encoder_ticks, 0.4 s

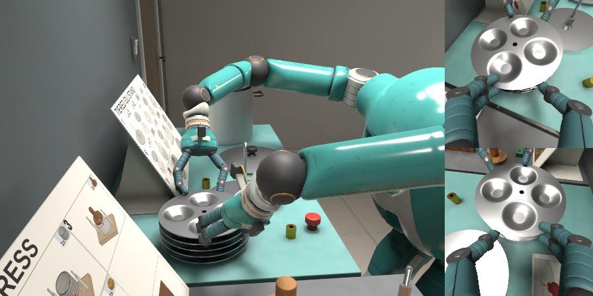R joints 115 54 -85 79 -50 51 -144, 610 -1 954, 8 67 -74, 100 -2 9, 65, tips 0 -42 146, 12 40 147, -12 39 147. L joints -55 143 72 80 -30 50 -162, 594 179 954, 20 -63 -75, -98 -17 -11, 64, tips 0 41 145, 12 -40 146, -12 -40 146. Torso joints 401. Base. Camera 726 766 1356, -20 -91 -36, -98 22 -2
3357,2662,1080,2942,1475,2633,413,65,0,-42,146,12,40,147,-12,39,147,1427,3676,2864,2954,1705,2612,200,64,0,41,145,12,-40,146,-12,-40,146,401,0,0,2048

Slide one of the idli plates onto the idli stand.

3376,2651,1087,2929,1477,2651,428,64,0,-42,146,12,40,147,-12,40,147,1453,3680,2862,2946,1705,2632,219,64,0,41,145,12,-40,146,-12,-40,146,401,0,0,2048
